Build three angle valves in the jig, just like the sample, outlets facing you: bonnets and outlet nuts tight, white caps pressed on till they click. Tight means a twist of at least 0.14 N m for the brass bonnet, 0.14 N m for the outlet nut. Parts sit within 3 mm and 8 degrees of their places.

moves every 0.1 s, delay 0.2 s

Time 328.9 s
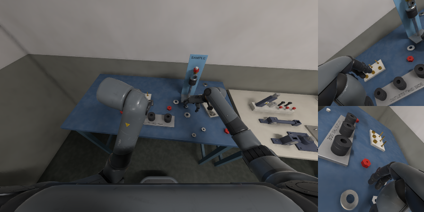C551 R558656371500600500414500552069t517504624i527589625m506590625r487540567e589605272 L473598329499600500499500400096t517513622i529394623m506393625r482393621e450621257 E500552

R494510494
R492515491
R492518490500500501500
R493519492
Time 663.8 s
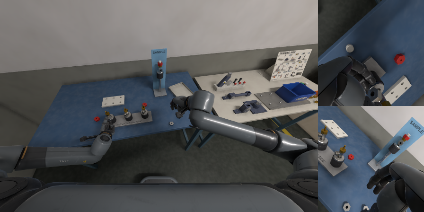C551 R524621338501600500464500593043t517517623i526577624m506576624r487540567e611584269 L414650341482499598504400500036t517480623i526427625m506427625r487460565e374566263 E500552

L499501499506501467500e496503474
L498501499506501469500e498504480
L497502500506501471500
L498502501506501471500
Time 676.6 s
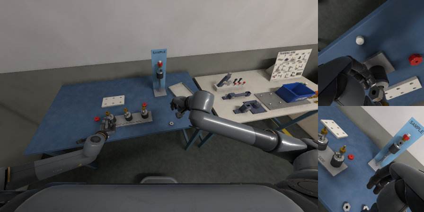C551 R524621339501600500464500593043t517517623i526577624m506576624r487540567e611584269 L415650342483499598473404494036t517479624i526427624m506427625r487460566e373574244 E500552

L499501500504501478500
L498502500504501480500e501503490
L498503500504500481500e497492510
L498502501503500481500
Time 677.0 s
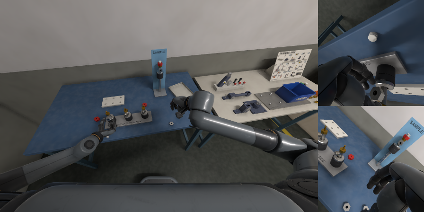C551 R524621338501600500464500593043t517517623i526577624m506576624r487540567e611584269 L415650341483500599441420490036t517479624i526427624m506427625r487460566e373575236 E500552

L499500502503500481500
L499501501504500479500
L500501502506500471500
L500501503507500462500
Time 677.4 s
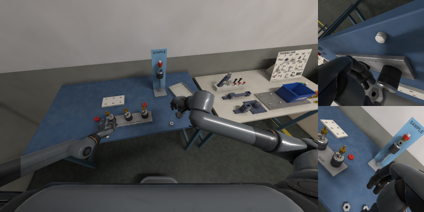C551 R524621338501600500464500593043t517517623i526577624m506576624r487540567e611584269 L414651341483500598421441486036t517479624i526427624m506427625r487460566e371571241 E500552

L500501504508501455500
L500501505508501451500
L501500503506500463500
L501500501503499483500
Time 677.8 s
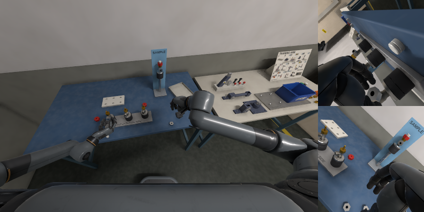C551 R524621338501600500464500593043t517517623i526577624m506576624r487540567e611584269 L414651343483500599401498483036t517479624i526427624m506427625r487460566e373575247 E500552

hold
hold
L500500500
hold
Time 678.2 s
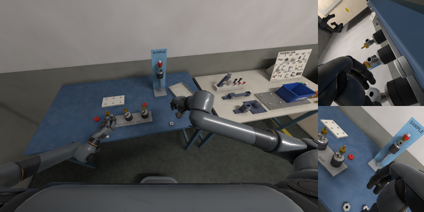C551 R524621338501600500464500593043t517517623i526577624m506576624r487540567e611584269 L414651343483500599404522484036t517479624i526427624m506427625r487459566e376582248 E500552

hold
L500501501
hold
L500500500
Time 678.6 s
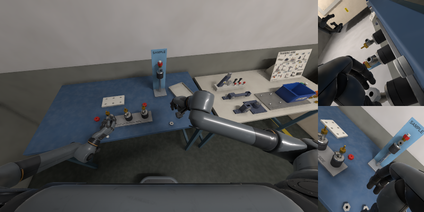C551 R524621338501600500464500593043t517517623i526577624m506576624r487540567e611584269 L414652343483500599404522483036t517479624i526427624m506427625r487459566e376582248 E500552

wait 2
L499500500t500496500i500503500m500504500
Lt500494500i499508500m500505500
Lt500494500i499510500m500505500
Lt500495500i500505500m500505500
Lt500495500i500504500m500505500
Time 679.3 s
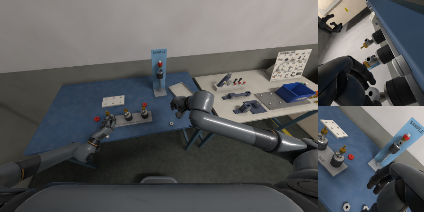C551 R524621338501600500464500593043t517517623i526577624m506576624r487540567e611584269 L414652344483500599404522483030t517476624i526430625m506430625r487459566e376582248 E500552

L500500500500500504500t500498499i500501499m500501499
L499500500497500521500t501494498i500503499m500502498r500500499
L498499500493500540500t501490497i500504499m500504498r500500497
L499499500491500548500t501489497i500505499
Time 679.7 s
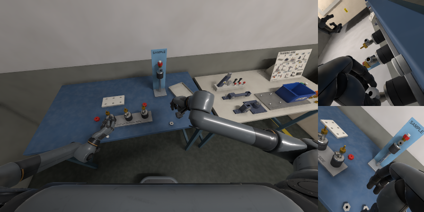C551 R524621338501600500464500593043t517517623i526577624m506576624r487540567e611584269 L414652344483500599403520483021t517473624i525436625m506434625r487460566e376582248 E500552

L500499499491500547500t500488497i500506499m500506498r500500497
L500499499493501534500t500487496i499507498m500507497r500500497e497493486
L500499499495501520500
L500499499497500513500t500486496i499507498m500508497r500500497
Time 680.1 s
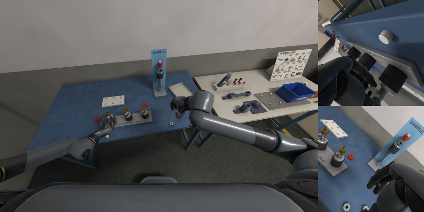C551 R524621338501600500464500593043t517517623i526577624m506576624r487540567e611584269 L413652344482499598412455484019t517471623i525437624m506434624r487459563e372571245 E500552

L500499499498500512500r500500497
L501499499499500512500
L501499500498500512500r500499497
L501499500498500512500
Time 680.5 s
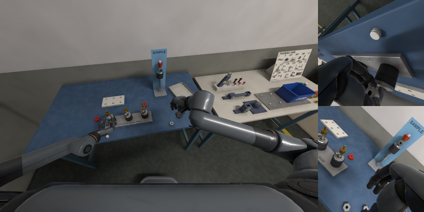C551 R524621338501600500464500593043t517517623i526577624m506576624r487540567e611584269 L413651344483500599426433488018t517470623i525437624m506434624r487459560e372572240 E500552

L501499499498500512500e513526474
L501498499499500513500r500499499
L501499499498500515500
L501499500497500518500
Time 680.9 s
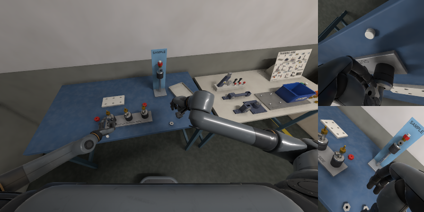C551 R524621338501600500464500593043t517517623i526577624m506576624r487540567e611584269 L414651344483500599440421490018t517470623i525437624m506434624r487458557e376580231 E500552

R501500500 L500500500497500520500
L500500499497499520500
L500499499496499523500
L500499499494499535500
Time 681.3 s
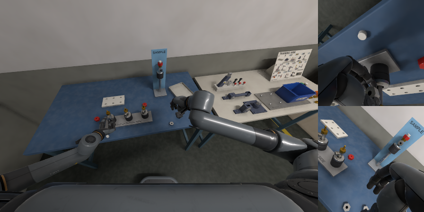C551 R524621338501600500464500593043t517517623i526577624m506576624r487540567e611584269 L414651344484499599462408493018t517470623i525437624m506434624r486458556e374577238 E500552

L500499499492499546500
L500500499490499550500
R500500500 L500500499490499551500
L500500499490499552500
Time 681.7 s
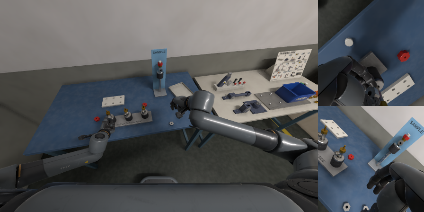C551 R524621338501600500464500593043t517517623i526577624m506576624r487540567e611584269 L414650344484499599511401500018t517470623i525437624m506434624r486458556e375579248 E500552

L501500500490499552500
L501500500491499552500
L501501500492499547500
L501501500496499528500
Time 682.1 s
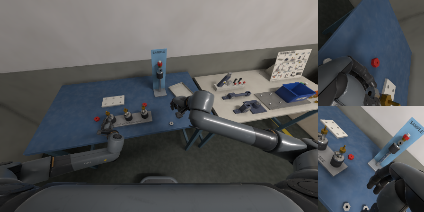C551 R524621339501600500464500593043t517517623i526577624m506576624r487540567e611584270 L414650344484500599577437513018t517471623i525438624m506435624r486458556e384592259 E500552

L500500500499500509500
hold
hold
Lt500490498i500505499m500505499
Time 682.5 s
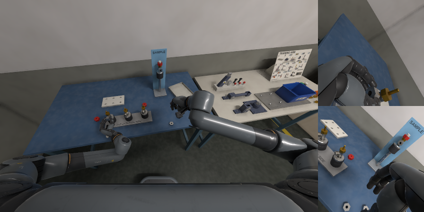C551 R524621339501600500464500593043t517517623i526577624m506576624r487540567e611584270 L414650344483500599596477516018t517471623i525438624m506435624r486458556e390597264 E500552

L500500499t500497500i500501500m500502500
Lt500501500i500499500m500499500
L500500500501500497500t500501500i500499500
L500500498504500479500t500502499i500498499m500498499
L500500496508500460500t500502500i500498500m500497500
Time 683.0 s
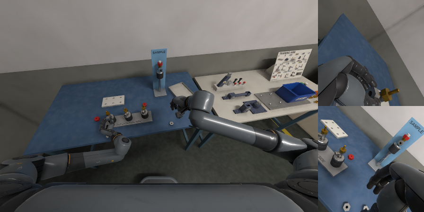C551 R524621339501600500464500593043t517517623i526577624m506576624r487540567e611584270 L414650344483500599596477516020t517472624i525437625m506434625r486458556e390597263 E500552

L499500494509499451500t500506500i501492500m500494500r500501502
L499500494509500449500i501492500r500501505
L499499497510500450500m500497500r500502506
L499500499510500450500i500498500r500502506
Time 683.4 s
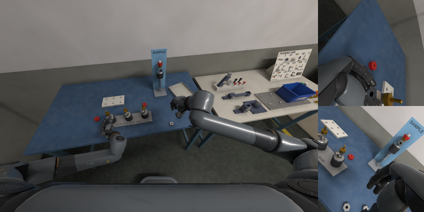C551 R524621338501600500464500593043t517517623i526577624m506576624r487540567e611584269 L414650342483500599572432513027t517475623i525433625m506430624r487458557e383591257 E500552

L499501500509501451500r500501505
L500500500509501453500r500500504
L499500500507501462500
L499501500504501473500
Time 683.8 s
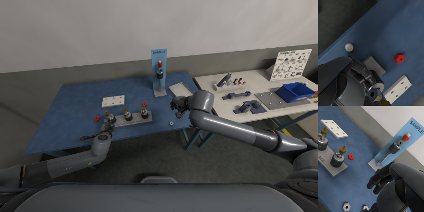C551 R524621338501600500464500593043t517517623i526577624m506576624r487540567e611584269 L414650342483499599504400500035t517479623i526427624m506427624r487460564e374578246 E500552

L499502500504501478500
L500501501505501478500
L500501500504501479500e506512478
L498502499503500483500
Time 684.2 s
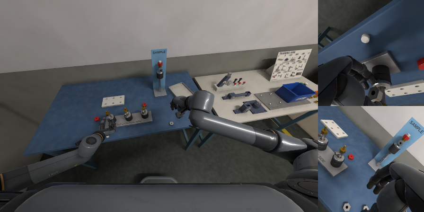C551 R524621339501600500464500593043t517517623i526577624m506576624r487540567e611584269 L414650342483500599457410492035t517479623i526427625m506427624r487460566e373575237 E500552

L497503500503500485500
L498502501503500484500
L499500502503500483500
L500500501503500484500e495485521
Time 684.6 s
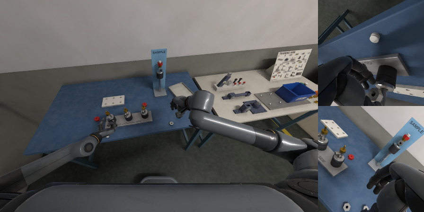C551 R524620339501600500464500593043t517517623i526577624m506576624r487540567e611584270 L414651342483499599434426488035t517479623i526427625m506427624r487460566e374577234 E500552

L500500501503500482500
L499500502505500472500
L500501503507500461500
L500501504508500455500
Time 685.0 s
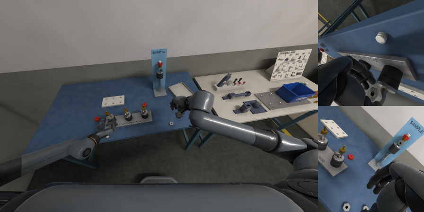C551 R524621338501600500464500593043t517517623i526577624m506576624r487540567e611584269 L414651342483499599417446485035t517479623i526427625m506427624r487460566e372571242 E500552

L501501505508500452500
L501501503506501465500
L501501500503500485500
L501500500
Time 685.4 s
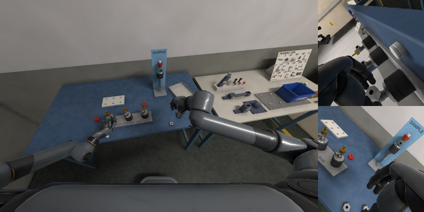C551 R524621338501600500464500593043t517517623i526577624m506576624r487540567e611584269 L414652343483500599402509483035t517479623i526427625m506427624r487460566e375579247 E500552

hold
Lt500499500i500501500m500501500
Lt500494500i499506500m500506500
L499500501t500493500i499508500m500507500
